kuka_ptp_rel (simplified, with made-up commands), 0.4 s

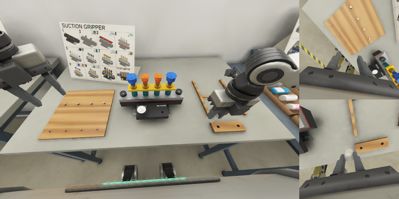R joints 111 75 -116 140 89 -83 63, 286 -260 89, 0 0 -100, 0 -100 0, 25. L joints 122 73 -102 129 109 -98 97, 312 272 204, 0 0 -100, 64 -77 0, 51. Torso joints 384. Base. Head -3 52. Camera 115 -4 422, 61 -3 -79, -5 -100 0

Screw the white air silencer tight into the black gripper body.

R: PTP_REL {A1 -0.32, A2 -23.26, A3 4.66, A4 -6.15, A5 6.61, A6 4.37, A7 15.37}
R: GRIP(17.1)
L: PTP_REL {A1 0.05, A2 -0.06, A3 0.03, A4 0.02, A5 0.06, A6 -0.03, A7 0.08}
